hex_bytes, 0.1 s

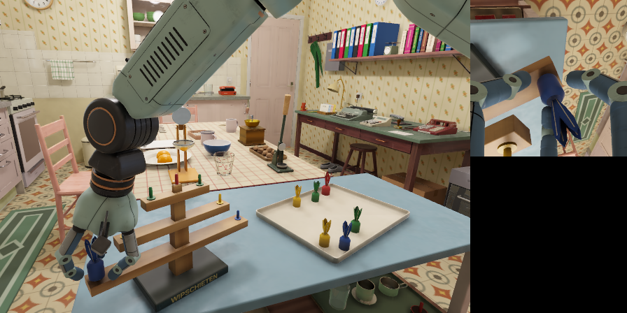R -225 310 390, -28 96 4, -94 -28 19, 43, tips 0 -29 147, 26 15 146, -26 15 146. Base. Camera 1177, 0 29 96, 100 -2 0

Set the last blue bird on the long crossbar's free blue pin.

80F7E778E800800800BB08008258067D07E080082D7E3800800800800
